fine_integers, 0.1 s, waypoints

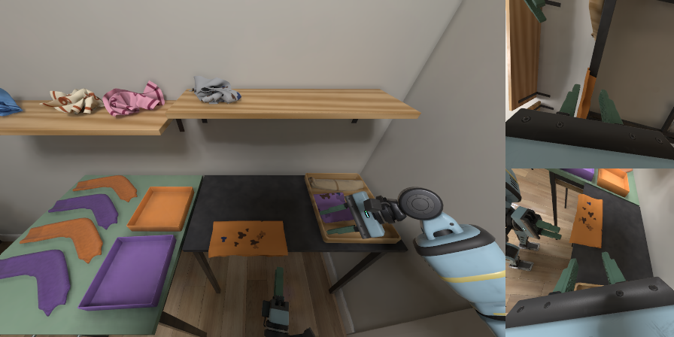R 445 -224 146, 16 73 -67, 85 24 46, 45. L 357 -85 -16, 98 -14 13, 13 0 -99, 36. Base. Head 0 42. Camera 179 0 599, 74 0 -67, 0 -100 0
44517,-22435,14571,-13979,-22469,-11086,4489,35728,-8464,-1629,-10359,12187,-13658,3584,0,0,0,9,7335

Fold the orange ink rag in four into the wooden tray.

44585,-22439,14846,-13911,-22554,-11221,4489,35898,-8453,-1405,-10293,12057,-13646,3584,-1,-18,-2,-7,7267
